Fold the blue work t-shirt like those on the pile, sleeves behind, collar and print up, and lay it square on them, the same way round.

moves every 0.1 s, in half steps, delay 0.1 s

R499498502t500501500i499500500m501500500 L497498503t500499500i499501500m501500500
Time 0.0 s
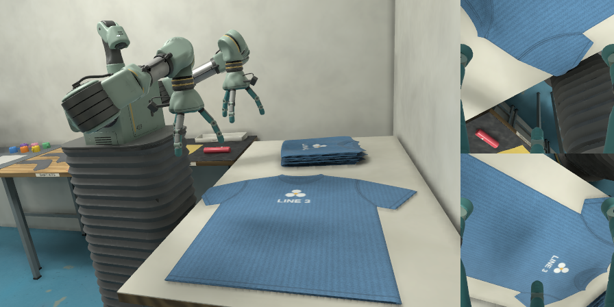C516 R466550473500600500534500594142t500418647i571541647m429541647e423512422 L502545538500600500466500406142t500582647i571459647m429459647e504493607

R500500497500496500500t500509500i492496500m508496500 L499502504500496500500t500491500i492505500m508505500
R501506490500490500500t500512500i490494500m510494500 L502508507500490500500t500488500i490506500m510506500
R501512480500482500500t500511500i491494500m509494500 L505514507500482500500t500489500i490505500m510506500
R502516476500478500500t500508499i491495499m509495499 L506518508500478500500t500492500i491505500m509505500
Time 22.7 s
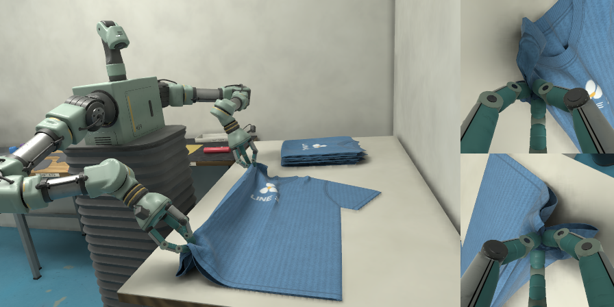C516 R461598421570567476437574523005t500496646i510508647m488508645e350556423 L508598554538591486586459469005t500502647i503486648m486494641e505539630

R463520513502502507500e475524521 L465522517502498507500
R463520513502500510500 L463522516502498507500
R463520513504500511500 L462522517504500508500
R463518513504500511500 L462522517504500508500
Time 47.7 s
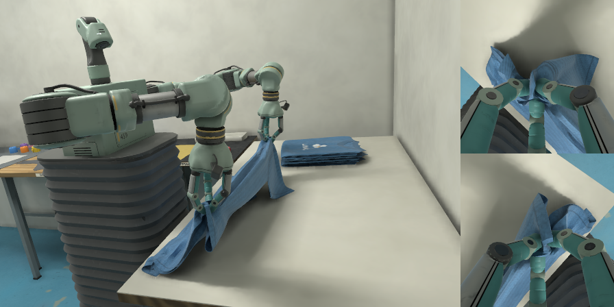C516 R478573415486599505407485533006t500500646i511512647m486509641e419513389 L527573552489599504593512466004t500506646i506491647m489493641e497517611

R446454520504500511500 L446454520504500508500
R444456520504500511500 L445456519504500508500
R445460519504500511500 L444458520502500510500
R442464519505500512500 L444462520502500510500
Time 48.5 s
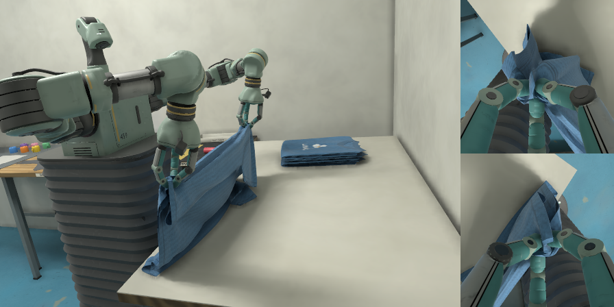C516 R459559422473596510410471532006t500500646i511512647m486509641e410506387 L508559559479597508592523467004t500506646i505490647m489493641e492510619

R445480519504500511500 L446478520502500510500
R445482519504500511500i469477476 L446482520502500510500
R448486519505500512500 L448484519504500508500
R450488518504500511500 L449488517504500508500
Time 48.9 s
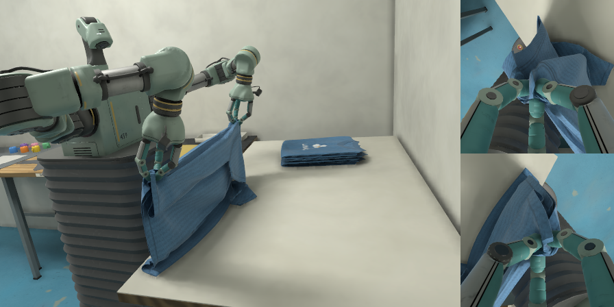C516 R449555426466593512412464532006t500500646i511512647m486509641e407505385 L498555563474596510590528467004t500505646i505490647m489493641e489509622

R452490517504500511500i469477475 L452490517504500508500
R453492515502500510500 L456492515504500508500
R456494515505500509500 L459494515502500507500
R460496513504500508500 L460496513502500507500
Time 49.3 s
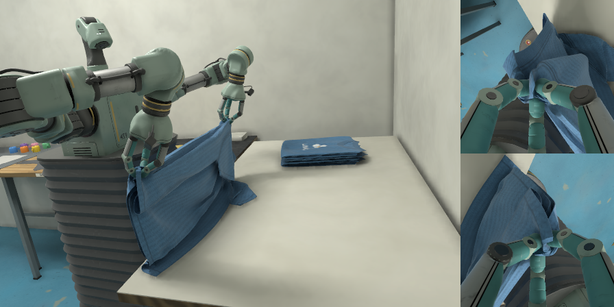C516 R440553429461591514415458531006t500499646i511512647m486508641e403505384 L490554566469594512589533468004t500505646i505490647m489493641e487509625

R464498512504500508500 L463496513502500507500
R474498509 L473496511
hold
hold
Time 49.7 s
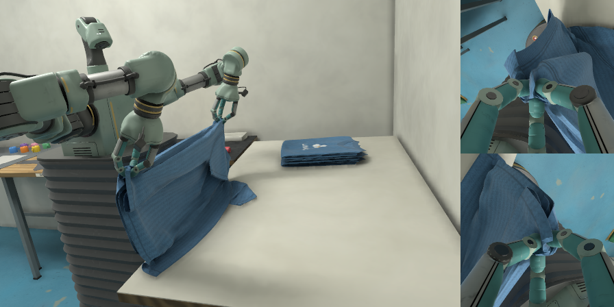C516 R434553431456589516417454530006t500499646i511512647m486508641e401506383 L483553568465593513587537468004t500505646i505490647m489493641e486510628

L497498500
hold
R497498500
hold
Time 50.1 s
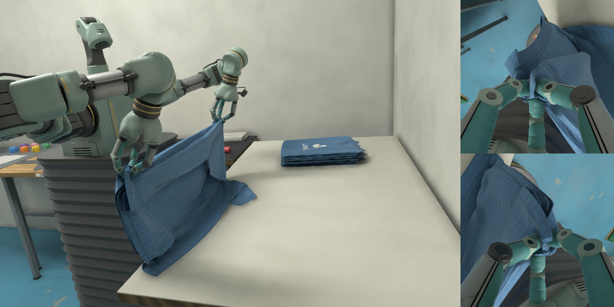C516 R434553431456588516417453530006t500499646i511512647m486508641e401507383 L483553568465593513587537468004t500505646i505490647m489493641e486510628

hold
hold
hold
hold
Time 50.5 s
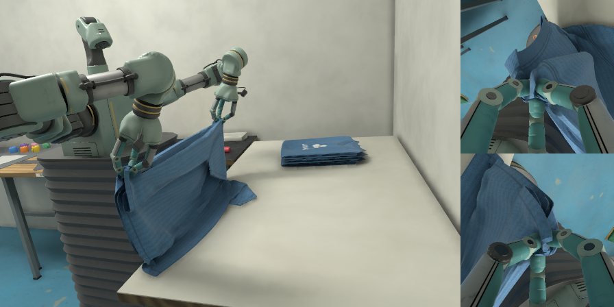C516 R434553431456588516417453530006t500499646i511512647m486508641e401507383 L483553568465593513587537468004t500505646i505490647m489493641e486510628

hold
hold
hold
hold
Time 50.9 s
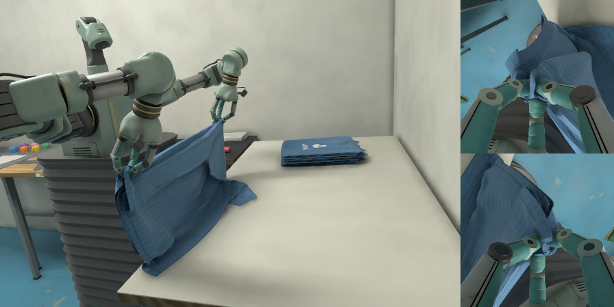C516 R434553431456588516417453530006t500499646i511512647m486508641e401507383 L483553568465593513587537468004t500505646i505490647m489493641e486510628

hold
hold
hold
hold
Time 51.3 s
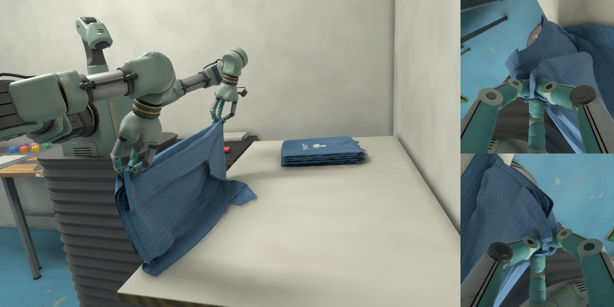C516 R434553431456588516417453530006t500499646i511512647m486508641e401507383 L483553568465593513587537468004t500505646i505490647m489493641e486510628

hold
hold
hold
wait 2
R497506500500500503500 L499506502500500503500
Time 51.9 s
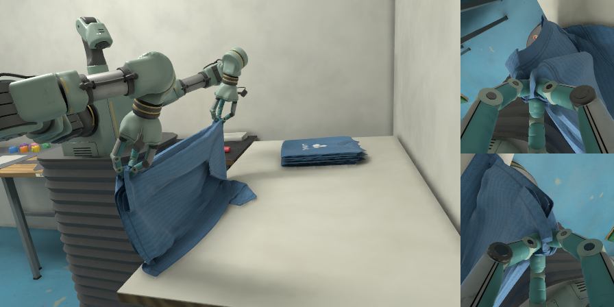C516 R434553431456588516417453530006t500499646i511512647m486508641e401507383 L483553568465593513587537468004t500505646i505490647m489493641e486510628

R500514500502500504500 L500516500502500504500
R501522498502500507500 L503522500502500507500
R504524498502500507500 L504524498502500507500
R504524498502500507500 L507524498502500507500
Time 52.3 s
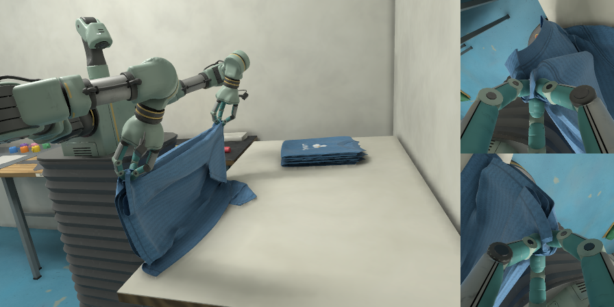C516 R434556431454587517418451529006t500499646i511512647m486508641e402508383 L483556568462592514586540469004t500505646i505490647m489493641e486511627

R507524498 L507524498503500505500
R508524496500500506500 L507524498502500504500
R511524496502500507500 L510524498502500504500
R516524493504500508500 L518524494502500504500
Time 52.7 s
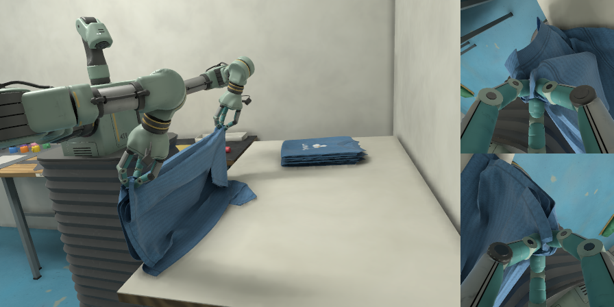C516 R436561431450585517420447529006t500499646i511512647m486508641e404510384 L485561567459590515585544469004t500505646i505490647m489493641e488513626

R523524491504500508500 L525524492503500505500
R532526487504500508500 L533524489502500507500
R538526485502500510500 L537524487i471524473
R544526485504500508500 L544526485502500504500
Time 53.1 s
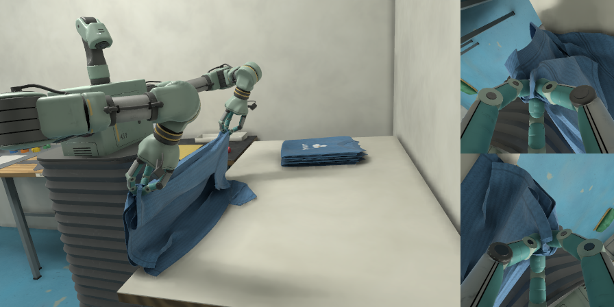C516 R440565429446582520423442527006t500499646i511512647m486508641e409512385 L490565566456588516583547470004t500505646i505490647m489493641e490515623

R545526483502500510500 L545526483502500504500
R545524483502500507500 L544526485
R545524483502500507500 L544524485
R541524485502500507500 L541524485500500500500
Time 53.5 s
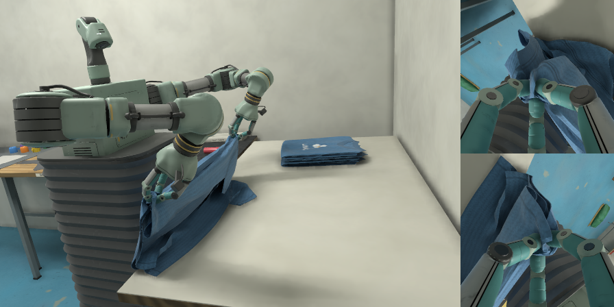C516 R450571425441578521427437526006t500499646i511512647m486508641e419513389 L499571562453587517581550470004t500505646i505490647m489493641e494516616

R537524487502500507500 L540522487
R534524487500500506500 L536524488
R534524487502500504500 L535524490
R534524487502500504500 L533524489
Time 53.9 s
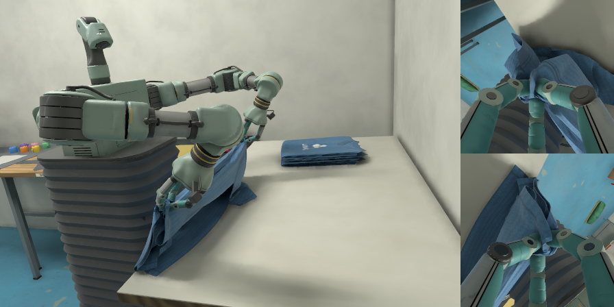C516 R456575423438575522429434526006t500500646i511512647m486508641e425514392 L505575560453587517581550471004t500505646i505490647m489493641e497517612

R534524487502500504500 L534522487
R534524487502500504500 L534522487
R534524487502500504500 L534524487
R534524487502500504500 L533524489
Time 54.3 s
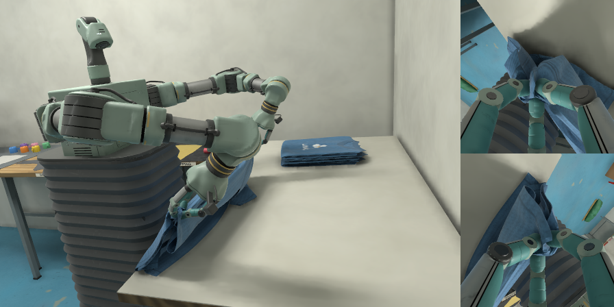C516 R462580421436573524431432525006t500500646i511512647m486508641e432516397 L512580558453587517581550471004t500505646i505490647m489493641e499519606

R533524489 L533524489
R533524489500500503500 L533522489
R530522489500500503500 L532522490
R519514493 L521514494
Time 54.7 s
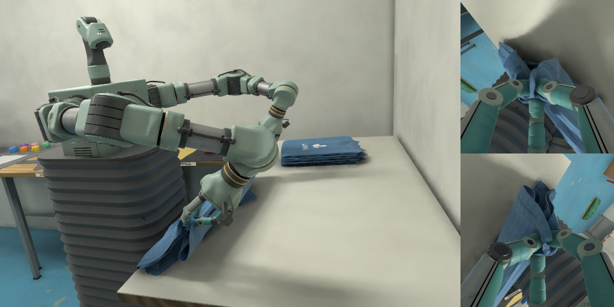C516 R469584419434571524433430524006t500500646i511512647m486508641e439519403 L518584555453587517581550471004t500505646i505490647m489493641e501521601

hold
hold
hold
hold
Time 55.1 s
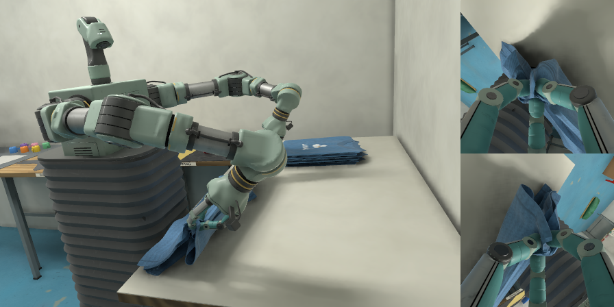C516 R471586418434571524433429524006t500500646i511512647m486508641e443520406 L520586555453587517582550471004t500505646i505490647m489493641e502522598

R497498500
hold
hold
hold
